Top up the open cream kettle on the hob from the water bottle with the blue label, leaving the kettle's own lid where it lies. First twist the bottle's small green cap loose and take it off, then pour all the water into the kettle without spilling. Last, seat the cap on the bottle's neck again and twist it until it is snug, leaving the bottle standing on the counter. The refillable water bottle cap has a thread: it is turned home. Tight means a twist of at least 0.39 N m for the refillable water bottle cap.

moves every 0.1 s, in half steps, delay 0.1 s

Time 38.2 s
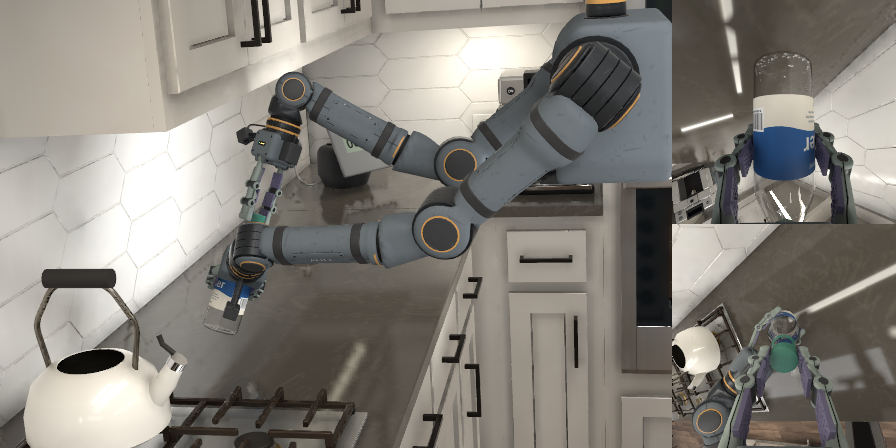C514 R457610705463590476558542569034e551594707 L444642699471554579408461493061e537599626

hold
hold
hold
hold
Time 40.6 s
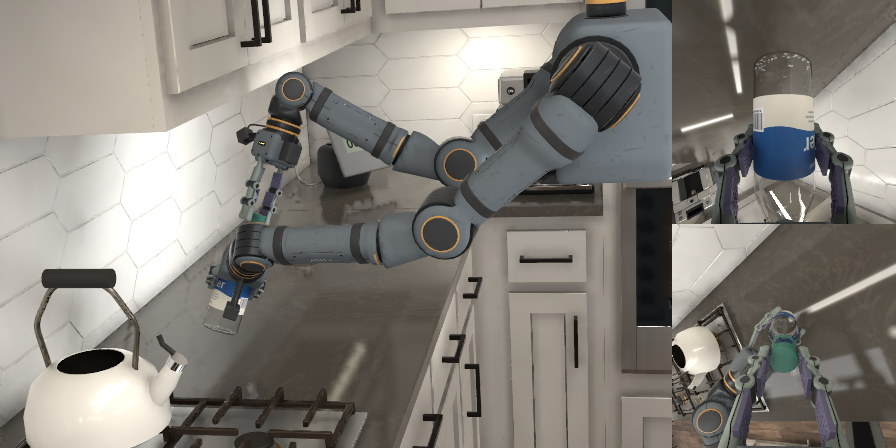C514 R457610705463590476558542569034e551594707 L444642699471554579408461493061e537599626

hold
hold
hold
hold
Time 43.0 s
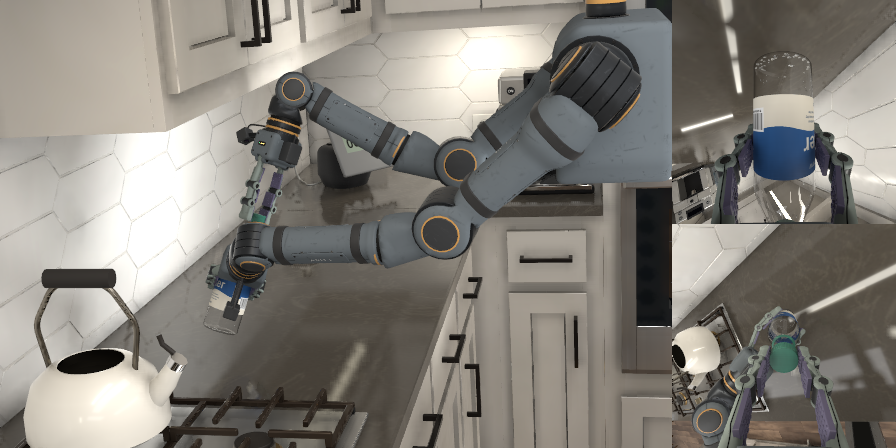C514 R457610705463590476558542569034e551594707 L444642699471554579408461493061e537599626

hold
hold
hold
hold
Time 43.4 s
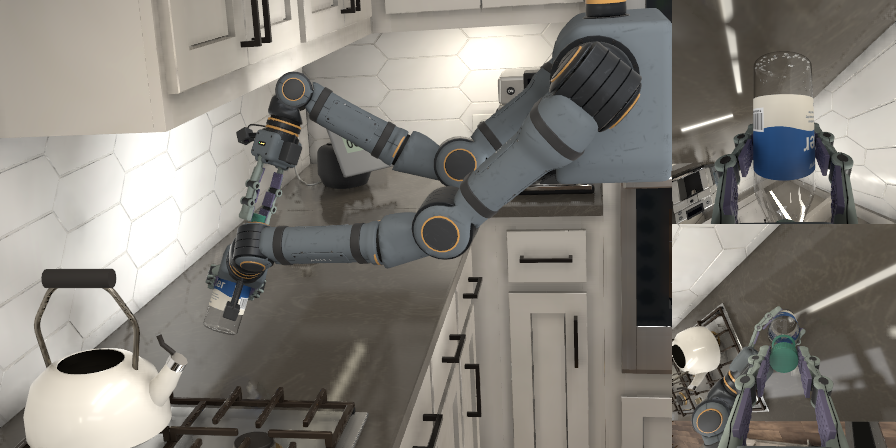C514 R457610705463590476558542569034e551594707 L444642699471554579408461493061e537599626

hold
hold
hold
hold
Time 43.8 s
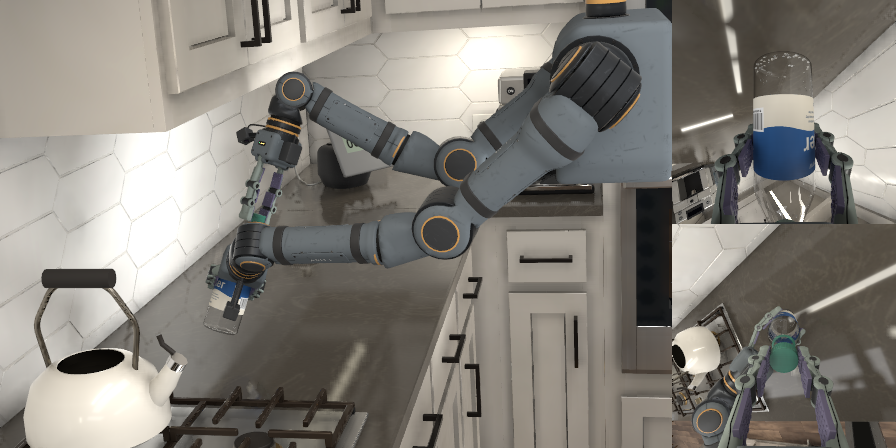C514 R457610705463590476558542569034e551594707 L444642699471554579408461493061e537599626

hold
hold
hold
hold
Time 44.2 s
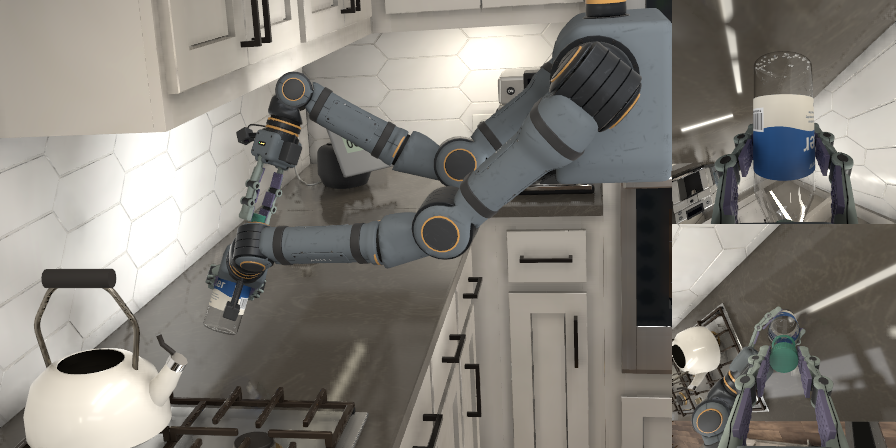C514 R457610705463590476558542569034e551594707 L444642699471554579408461493061e537599626

hold
hold
hold
hold
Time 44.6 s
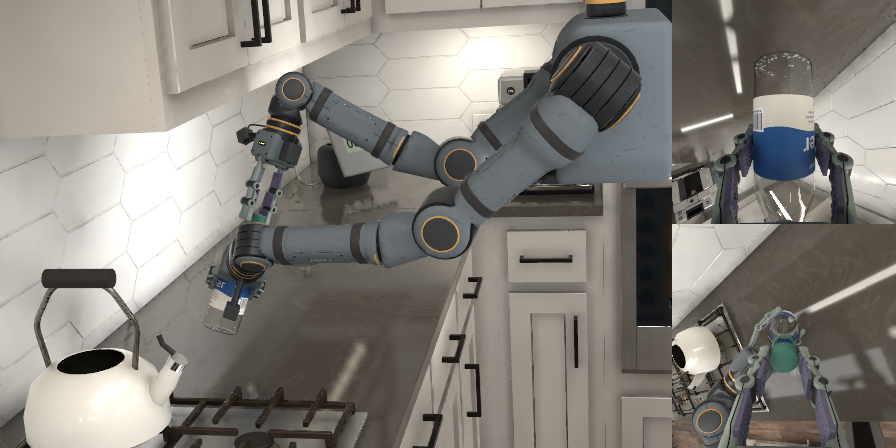C514 R457610705463590476558542569034e551594707 L444642699471554579408461493061e537599626

hold
hold
hold
hold
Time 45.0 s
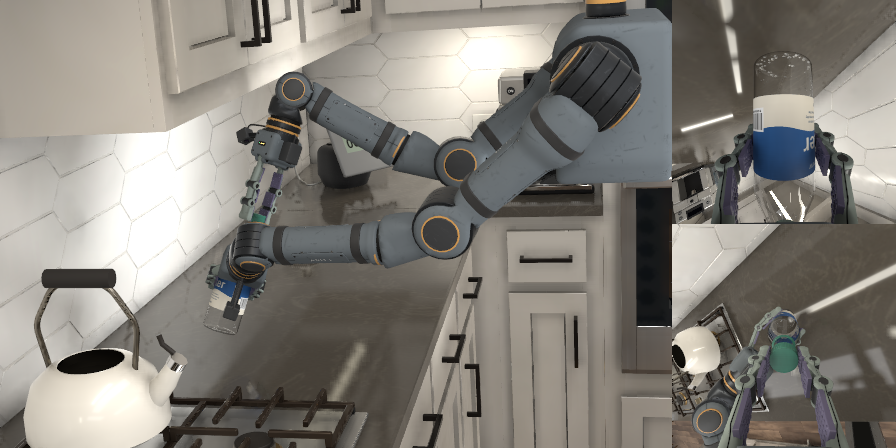C514 R457610705463590476558542569034e551594707 L444642699471554579408461493061e537599626

hold
hold
hold
hold
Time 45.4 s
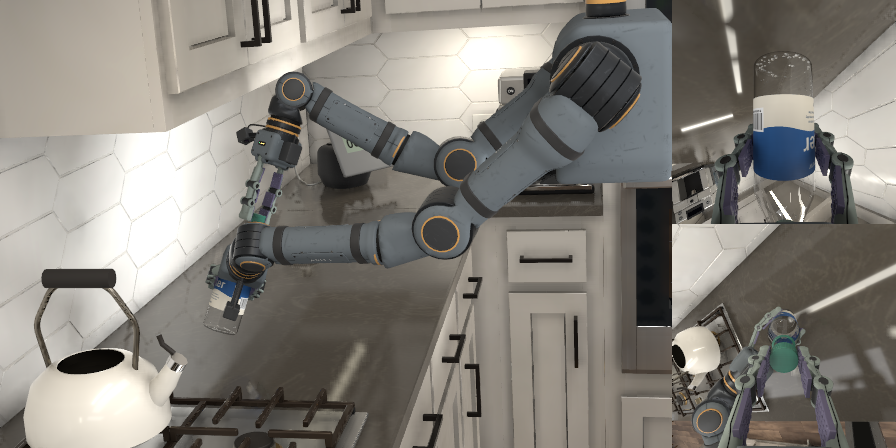C514 R457610705463590476558542569034e551594707 L444642699471554579408461493061e537599626

hold
hold
hold
hold
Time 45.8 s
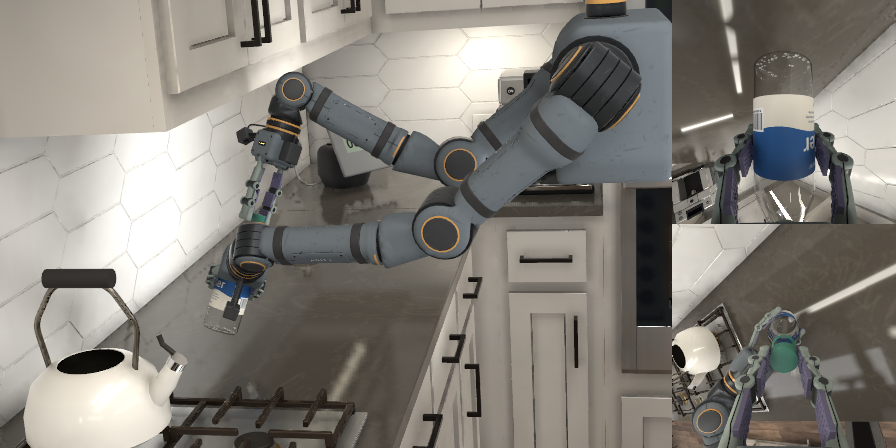C514 R457610705463590476558542569034e551594707 L444642699471554579408461493061e537599626

hold
hold
R498502498
R497506497
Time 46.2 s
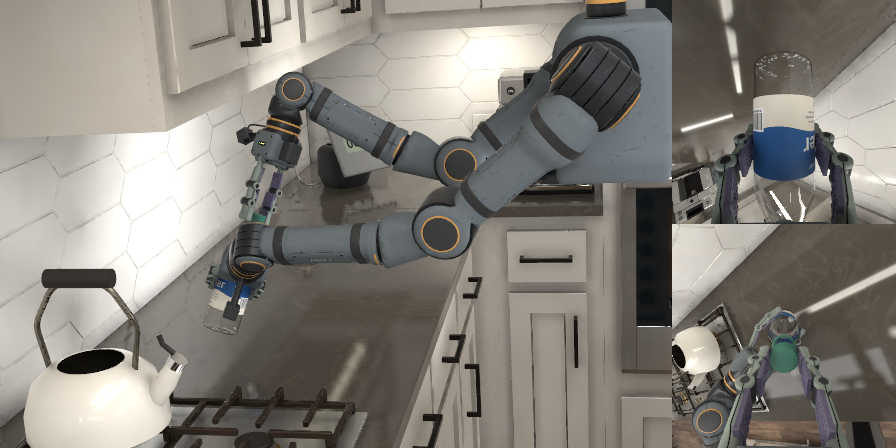C514 R457610705463590476558542569034e551594707 L444642699471554579408461493061e537599626

R495510495
R495512495
R497512495
R497512495
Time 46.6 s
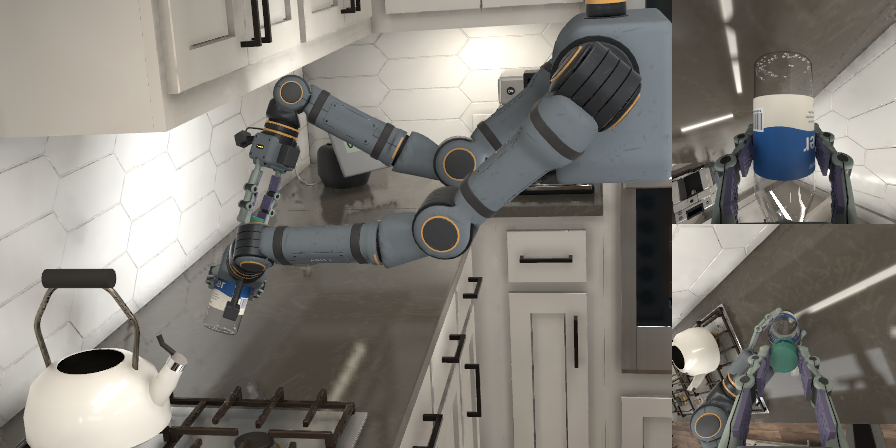C514 R456612705463590476558542569034e551594707 L444642699471554579408461493061e537599626

R499510496
R499508496
hold
L504496499500500502500
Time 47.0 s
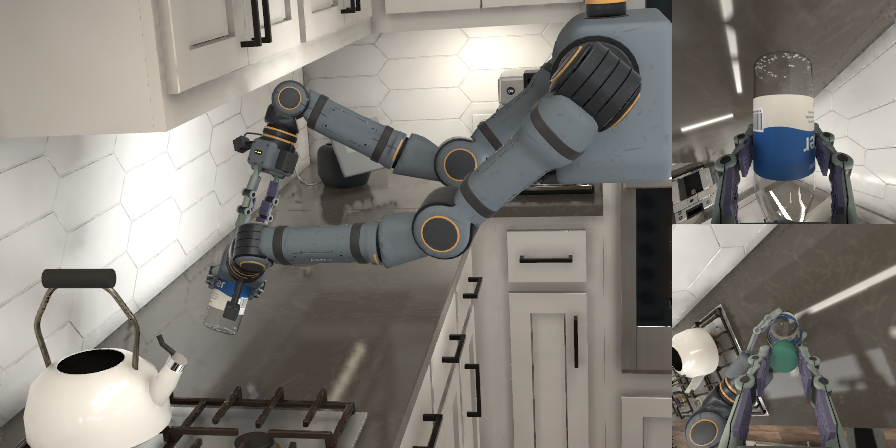C514 R455613704463590476558543569034e551594706 L444642699471554579408462493061e536599626

hold
R502500498
hold
L504496501
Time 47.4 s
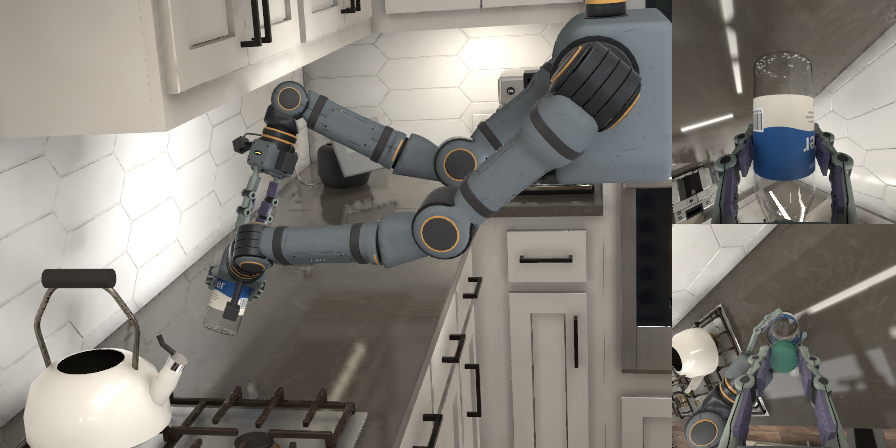C514 R455613704463590476558542569034e551594706 L444642699471554579408462493061e536599625

hold
hold
hold
hold
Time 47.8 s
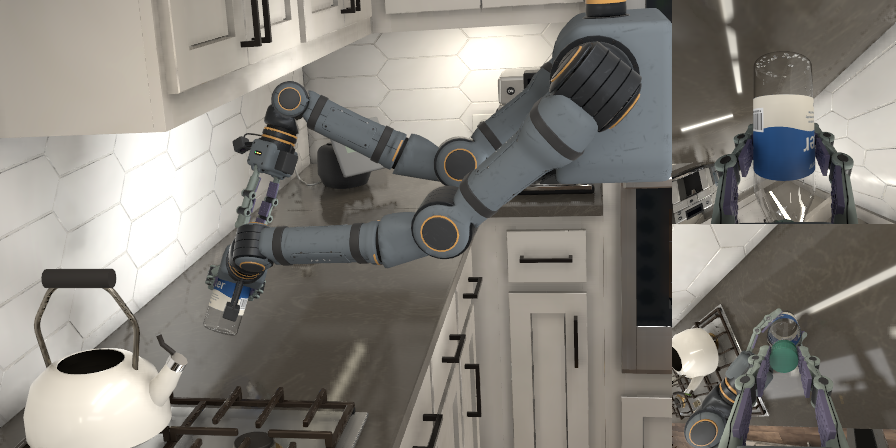C514 R455614704463590476558542569034e551594706 L444642699471554579408461493061e536599626

hold
hold
hold
hold
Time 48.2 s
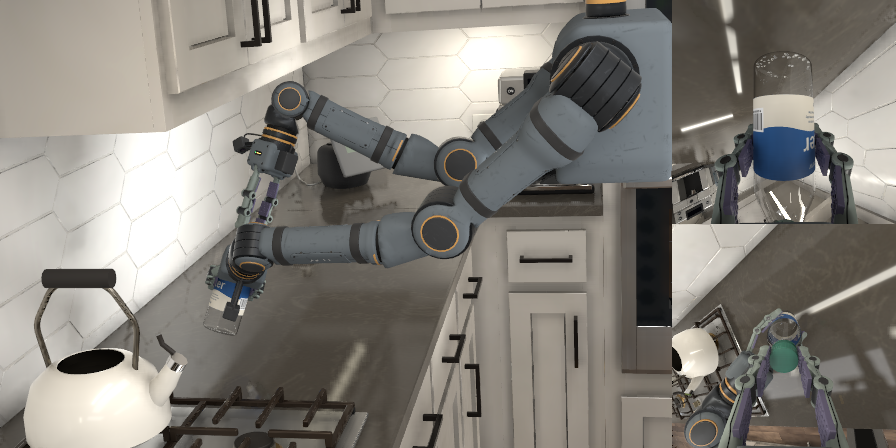C514 R455614704463590476558542569034e551594706 L444642699471554579408461493061e536599626

hold
hold
R502500498495514497500
R502500498488532491500
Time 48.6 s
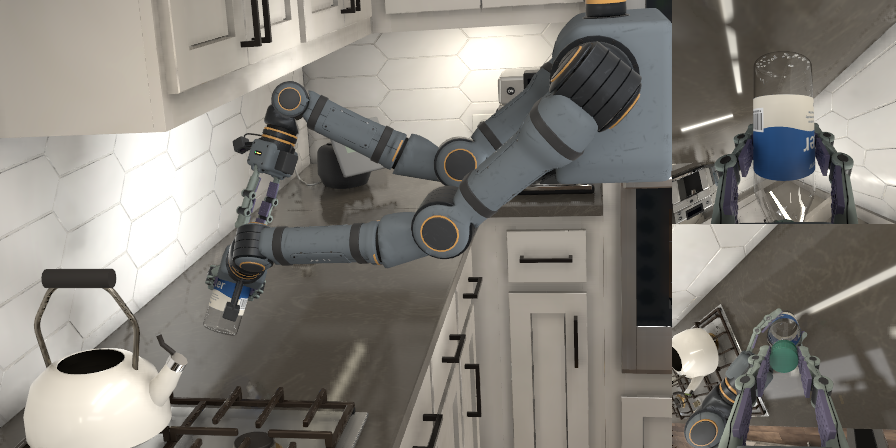C514 R455614704463590476558542569034e551594706 L444642699471554579408461493061e536599626

R502500498477556485500
R502500498469576481500
R502500498460596475500
R500500498455612472500
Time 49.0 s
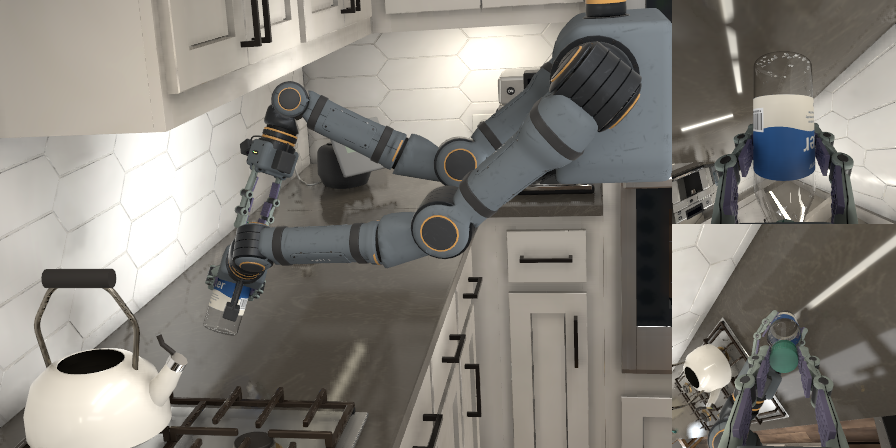C514 R455614704463590477579544542034e551594706 L444642699471554579408462493061e536599626

R500500498451620471500
R500500498449624471500
R500500498449624471500
R500500498447624470500
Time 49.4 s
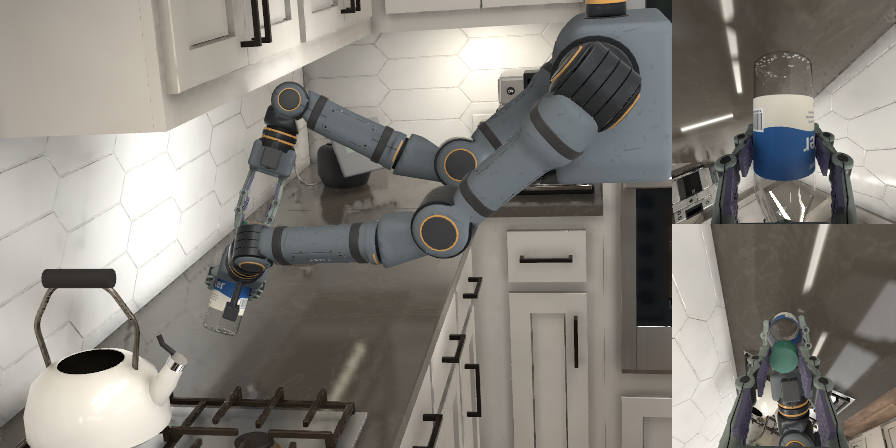C514 R455614704463590478591531473034e551594706 L444642699471554579408462493061e536599626

R500498498447624470500
R500498498449626471500
R500498498449626471500
R500500498449626471500
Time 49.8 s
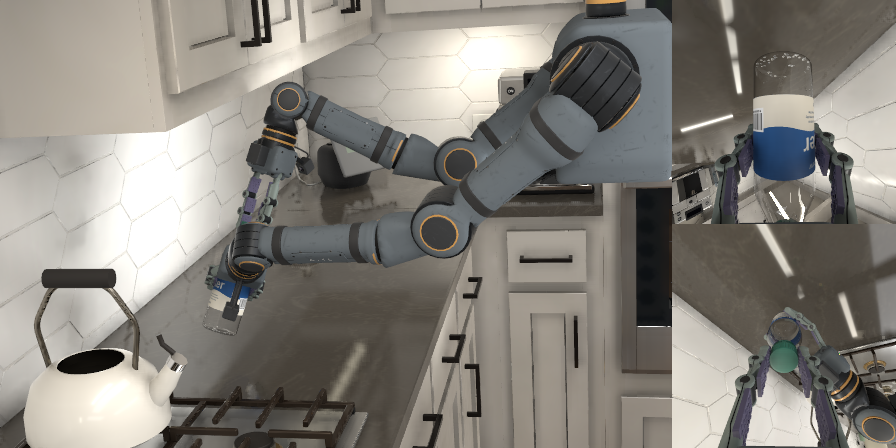C514 R455614704464591478554501416034e551593706 L444642699471554579408462493061e536599626

R500500500449624473500
R500500500449624473500
R500498500449626473500
R500498500449626471500
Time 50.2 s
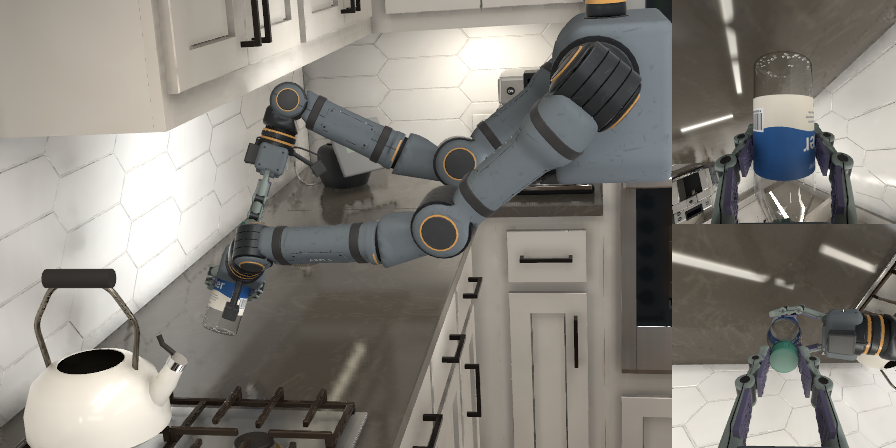C514 R455614704464591478495474403034e551593706 L443642699471554579408461493061e536599626

R500498500449626471500
R500500500451626471500
R500500500451626471500
R500500500451624471500
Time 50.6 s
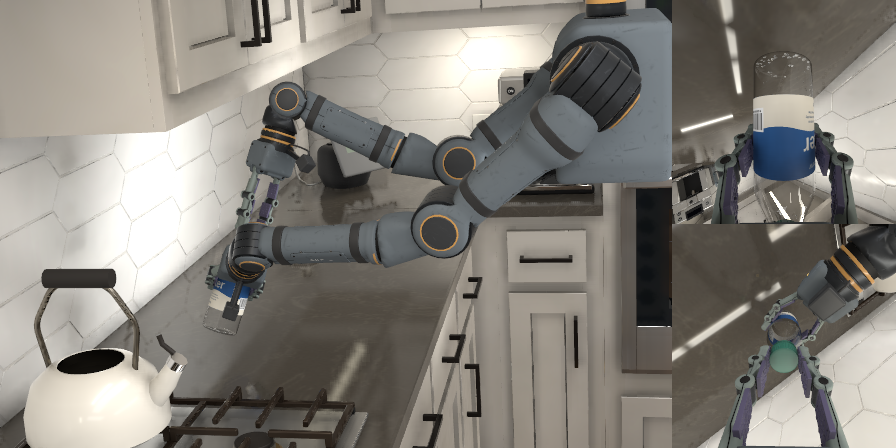C514 R455614704465591477432458440034e551593706 L444642699471554579408461493061e536599626

R500500502454618474500
R500500502458608477500
R500500502464594478500
R500500502467584481500
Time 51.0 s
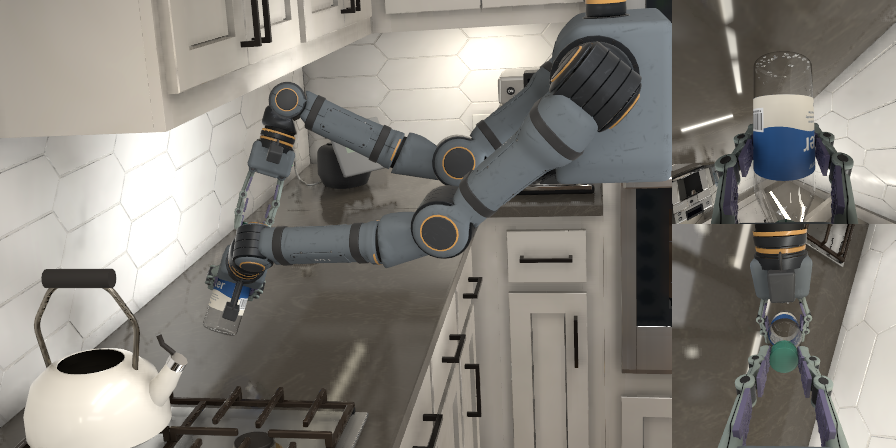C514 R455614704465590476407467513034e551593706 L444642699471554579408461493061e536599626

R502500500473572484500
R502500500478562487500
R502500500482550490500
R500500500486540491500
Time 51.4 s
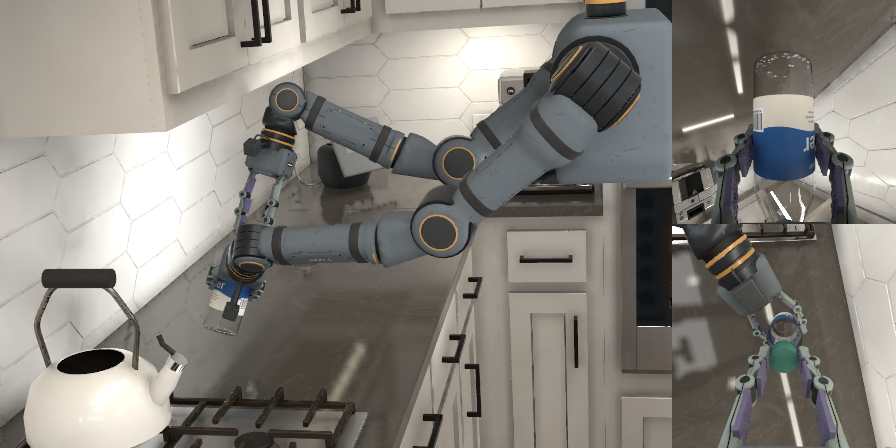C514 R455614704464590476416481551034e551593706 L444642699472554579408462494061e536599626

R500500500491528494500
hold
hold
hold
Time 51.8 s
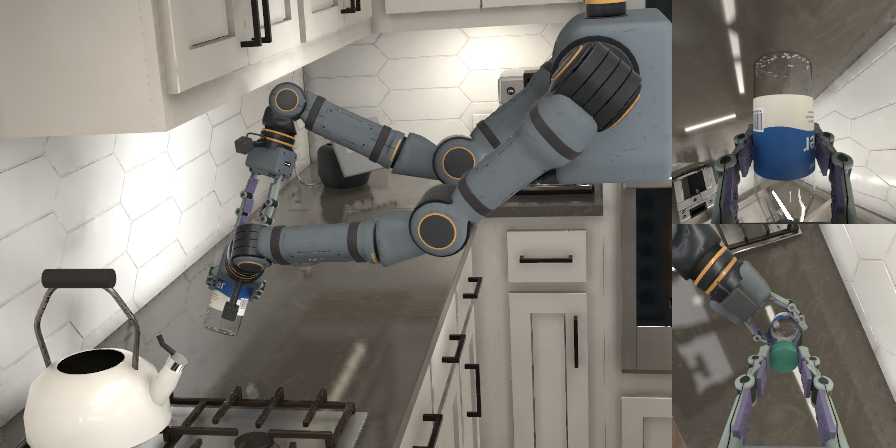C514 R455614704465590476423486562034e551593706 L444642699473555579408462495061e535598626

hold
hold
hold
hold
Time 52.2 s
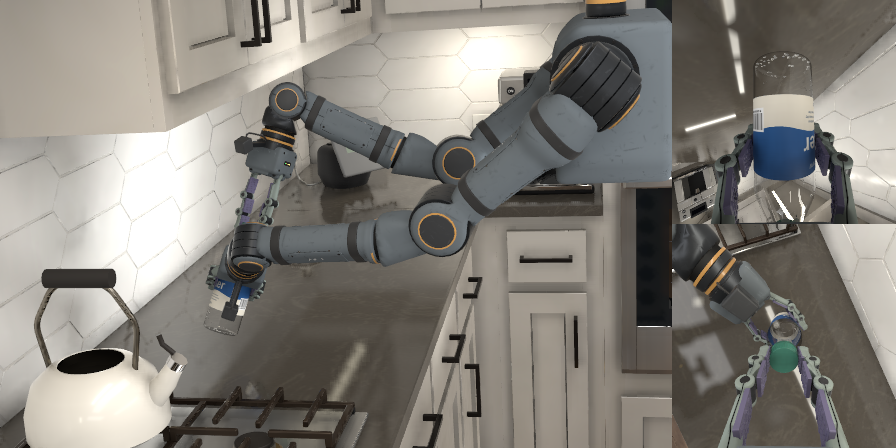C514 R455614704465590476423486562034e551593706 L444642699473554579408462495061e535598626

hold
hold
hold
hold
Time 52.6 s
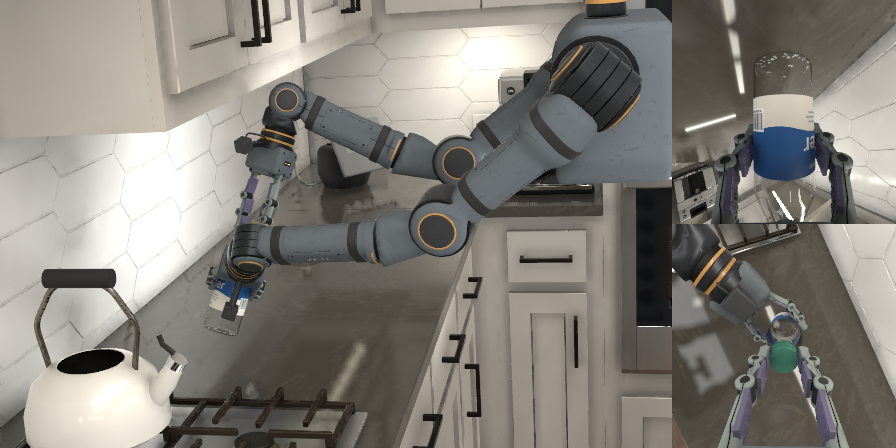C514 R455614703465590476423486562034e551593706 L444642699473554579408462495061e535598626

hold
hold
hold
R502500502500506500526
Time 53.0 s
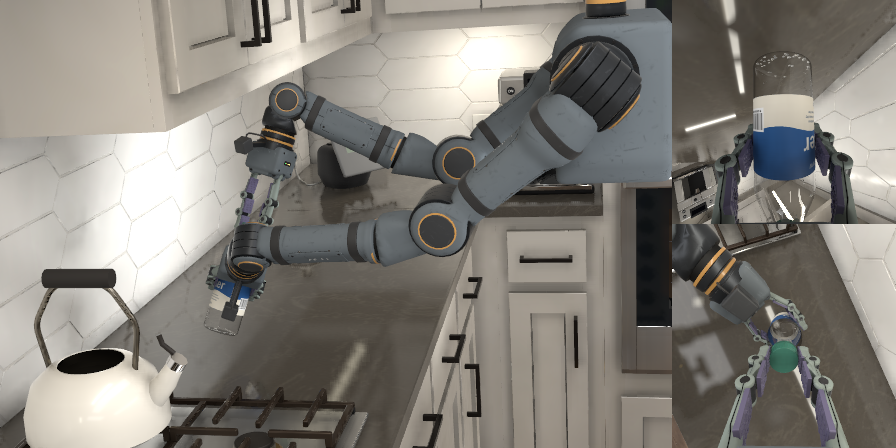C514 R455614703465590476423486562034e551593706 L444642699473554579408462495061e535598626

hold
hold
hold
R502496498
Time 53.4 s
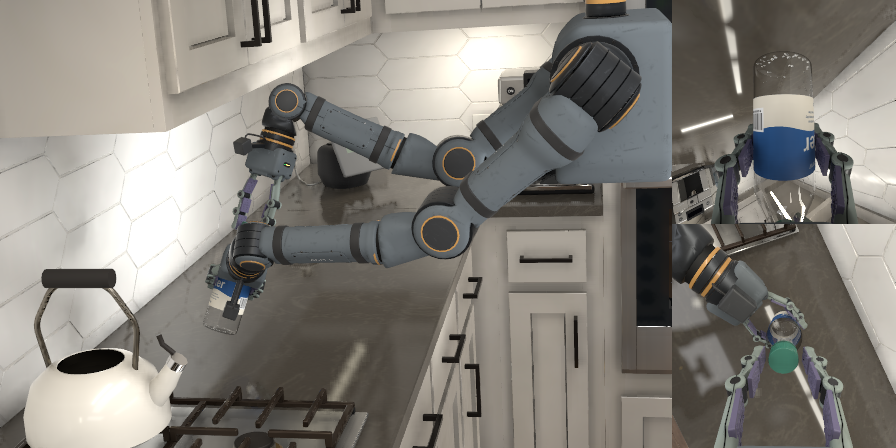C514 R455615704464590477424487564060e551593706 L444642699471554579408461493061e537599626

hold
R502496498500500500515
R508488502
R511476504500500500530
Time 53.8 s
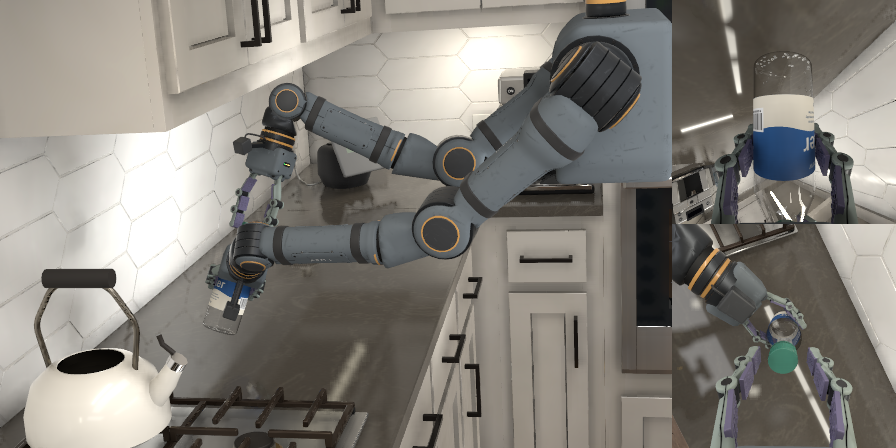C514 R455615704464590477425487564060e551593706 L444642699471554579408461493061e537599626

R519460508 L510498500503500497500
R524450511500500500533 L516498501506500491500
R524446511 L526502503510500484500
R522448511500500500515 L532504505513500476500
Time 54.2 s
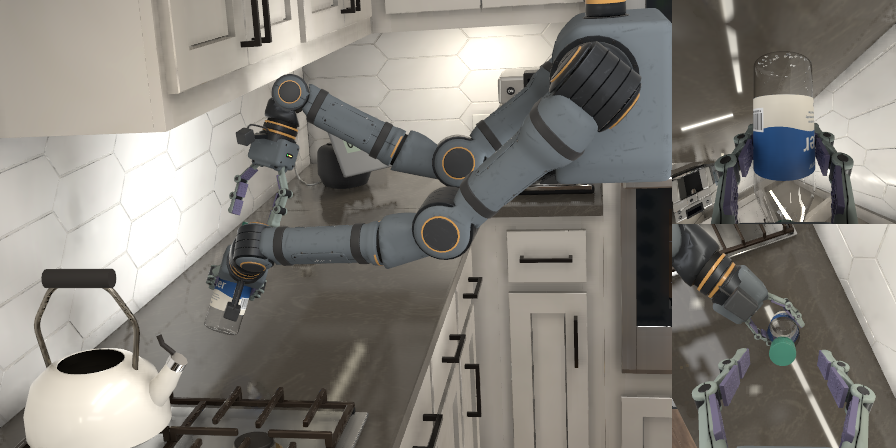C514 R457610705464590477425486564091e551593707 L444642699472553580408463493061e537600626

R519460508 L540508506516500471500
R513472507 L543508507521500468500
R509484504 L545510508522500466500
R506492501 L547510508522500466500
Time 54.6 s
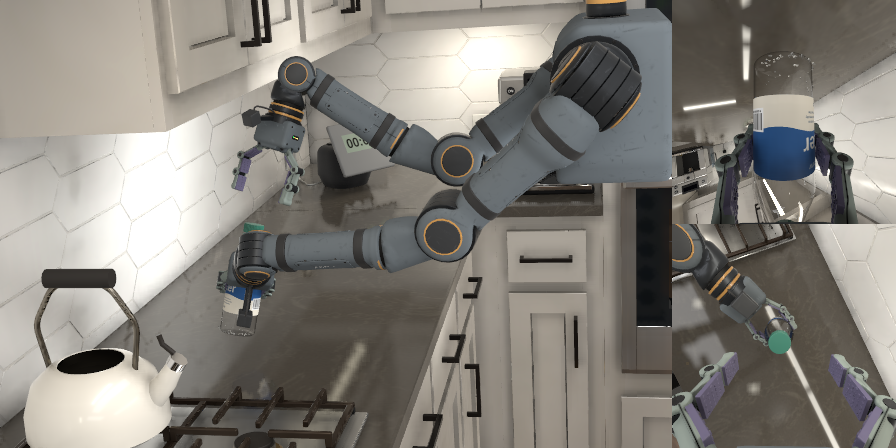C514 R460603707464590477425486564106e550592708 L450644701480549585403480489061e538601624

L542512505519500469500
L536514504516502475500
L524518501512502484500
L514518501506500491500
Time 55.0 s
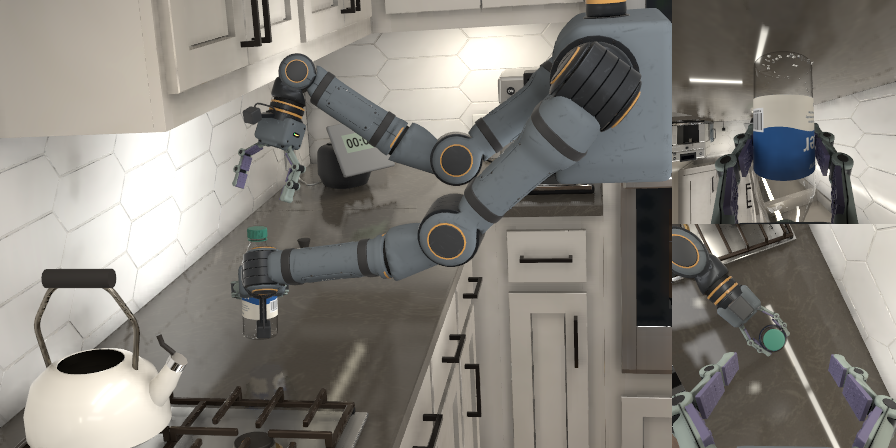C514 R460602707464590477425487564106e550592708 L457647702488542590401497488061e538601624

L508518500
L504512499
hold
hold
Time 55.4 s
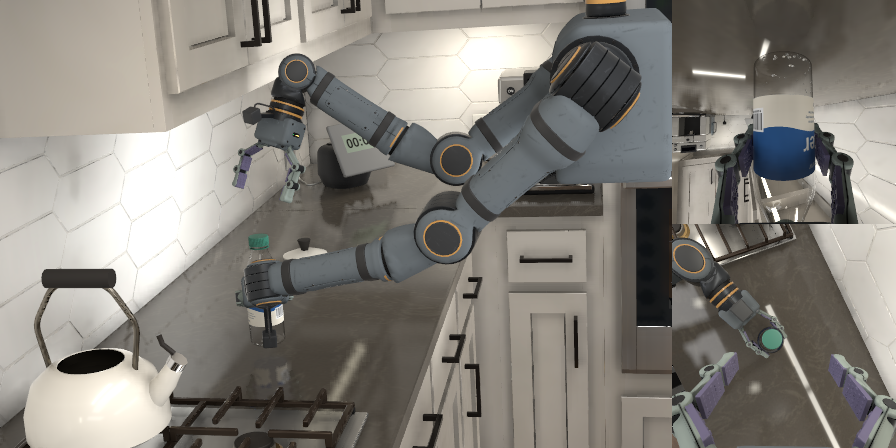C514 R460602707464590477425487564106e550592708 L457650702489541591401500488061e537600624

hold
hold
hold
hold
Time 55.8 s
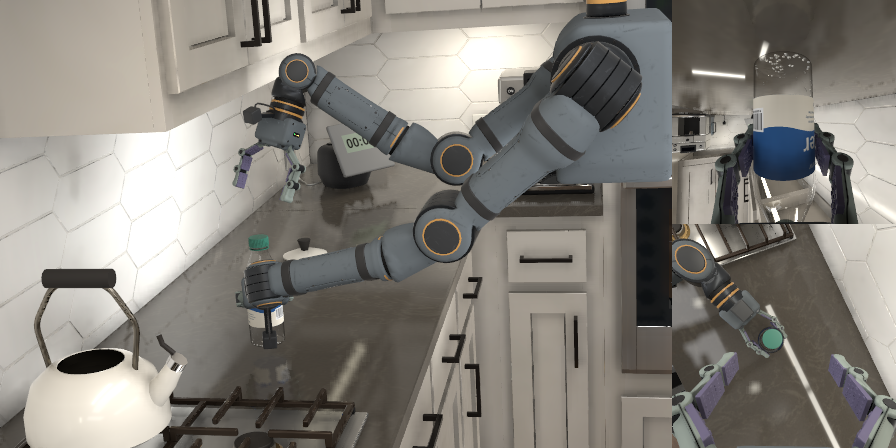C514 R460602707464590477425487564106e550592708 L457650702489541591401500488061e536600624

hold
hold
hold
hold
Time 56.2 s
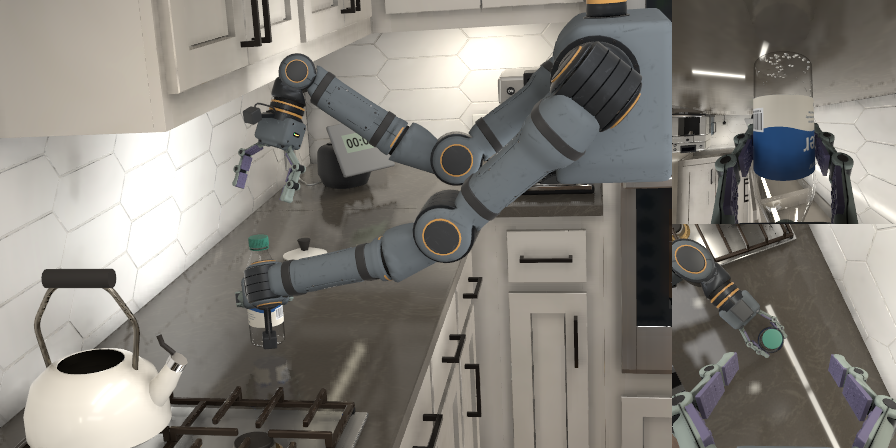C514 R460602707464590477425487564106e550592708 L457650702489541591401500488061e536600624

L504498499500500500534
hold
hold
L504498499
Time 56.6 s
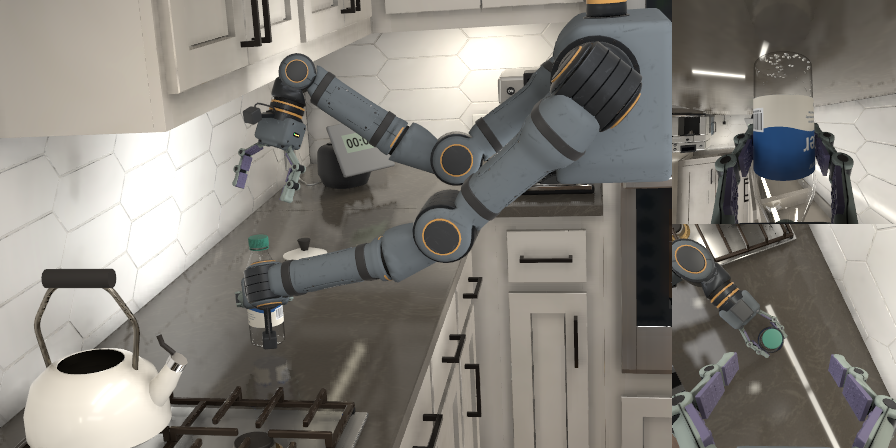C514 R460602707464590477425487564106e550592708 L457650702489541591401500488065e536600624

hold
hold
hold
hold
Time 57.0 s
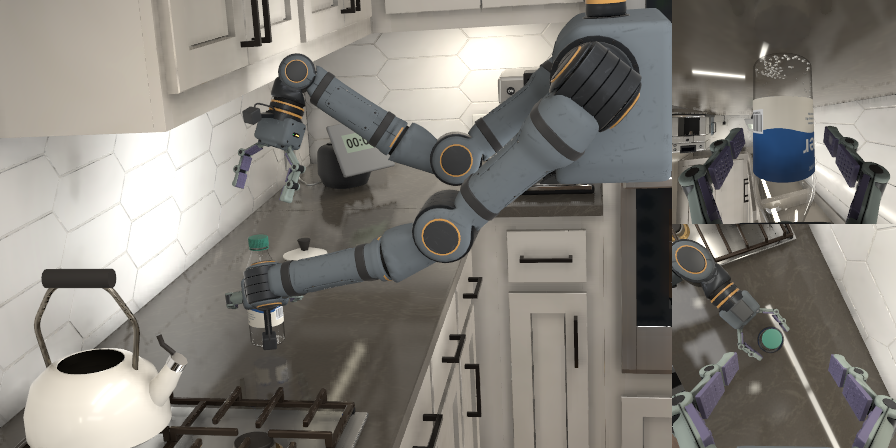C514 R460602707464590477425487564106e550592708 L457650702489541591401500488095e536600624

L504494489500500502511
L508492473
L509488447
L513482421
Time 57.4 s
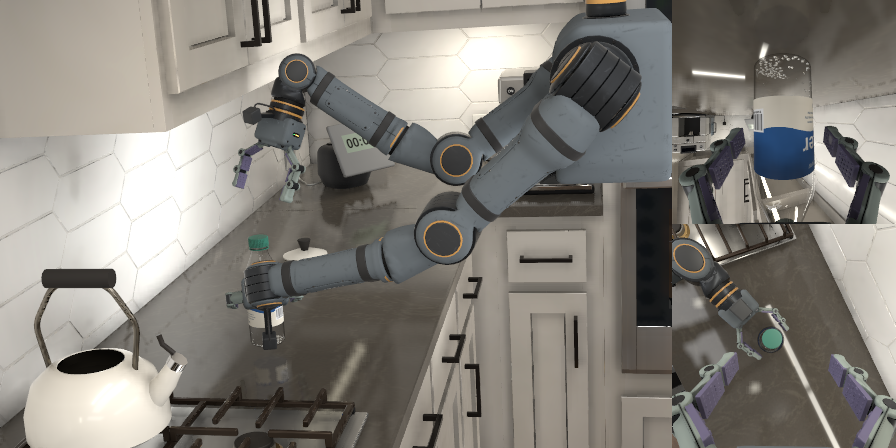C514 R460602707464590477425487564106e550592708 L457650701489541590401500488097e537601623

L514474405
L516466397
L516460405
L513460419
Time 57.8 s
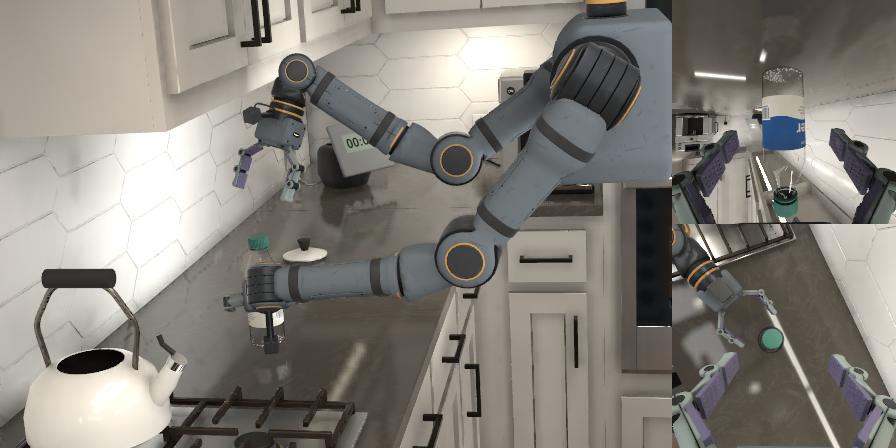C514 R460602707464590477425487564106e550592708 L459646687488542590401499487106e544609615

L511466437
L508474453
L507482469
hold
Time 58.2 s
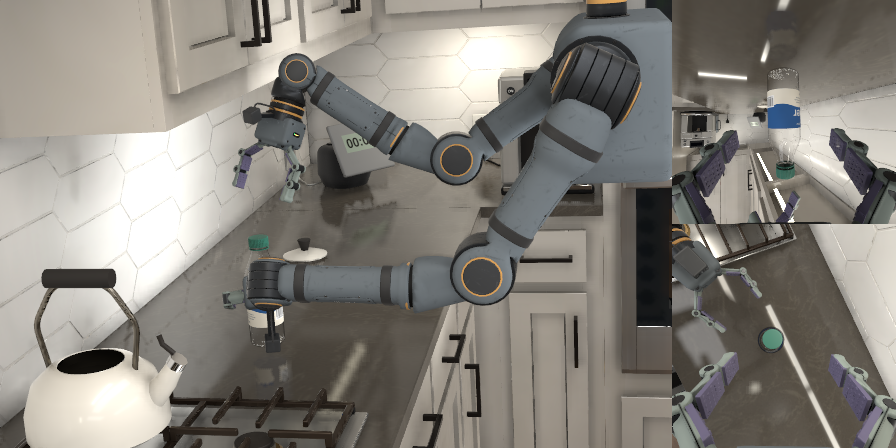C514 R460602707464590477425487564106e550592708 L461641675488541590401499488106e548613606

hold
hold
hold
hold
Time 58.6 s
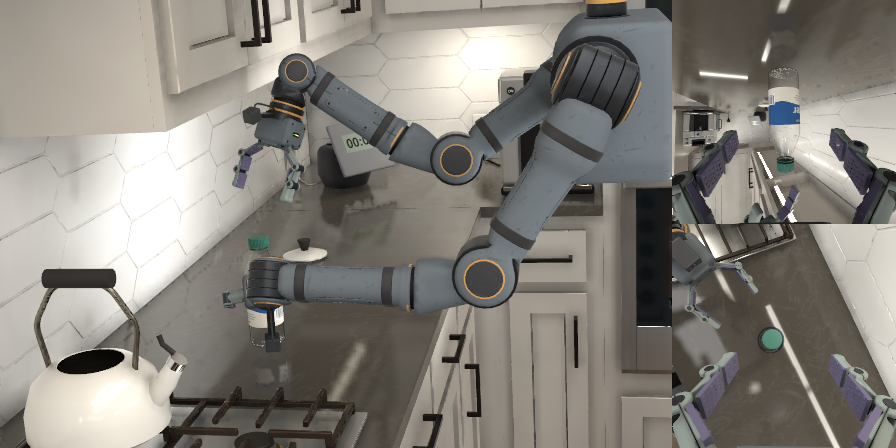C514 R460602707464590477425487564106e550592708 L461640673489541590401500488106e548613606

hold
L502496500
hold
hold
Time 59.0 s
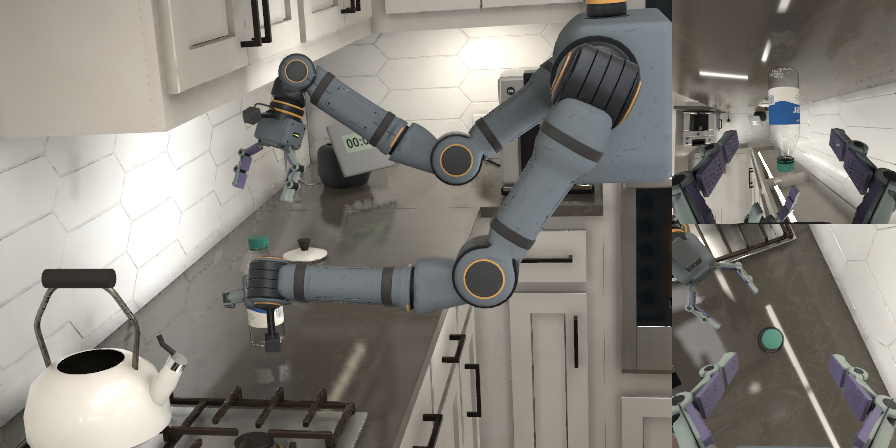C514 R460602707464590477425487564106e550592708 L461640673489541590401500488106e547613606

hold
hold
hold
hold
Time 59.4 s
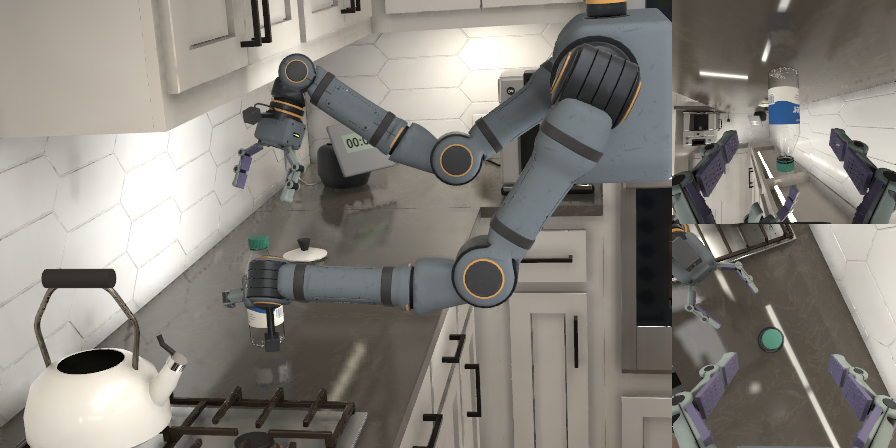C514 R460602707464590477425487564106e550592708 L461640674489541590401500488106e547613606

L502498500
hold
hold
hold
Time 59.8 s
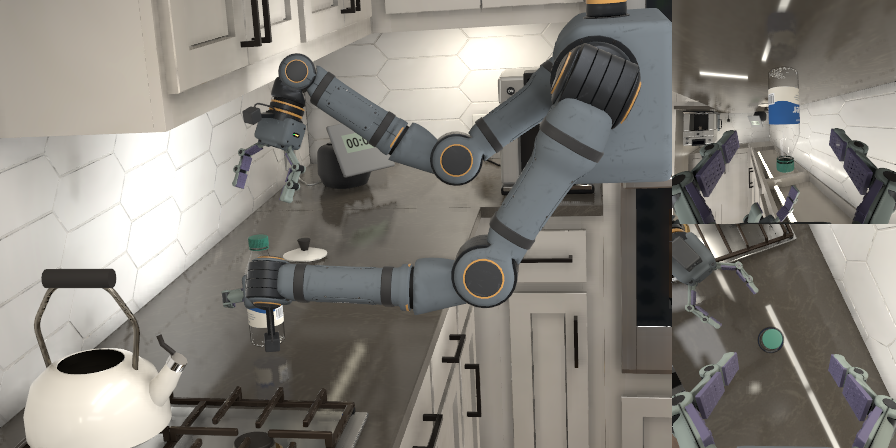C514 R460602707464590477425487564106e550592708 L461640674489541591401500488106e547613606

hold
hold
hold
hold
